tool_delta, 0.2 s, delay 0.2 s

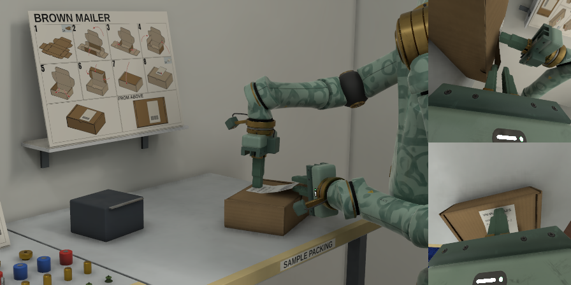R 106 402 1599, -3 100 0, 44 1 90, 0. L 196 390 1541, -43 9 90, -9 -99 5, 12. Base. Camera 1280, 0 19 98, 100 -1 0

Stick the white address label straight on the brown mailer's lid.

R500500505500500500500 L477495473500500500504 B500500500
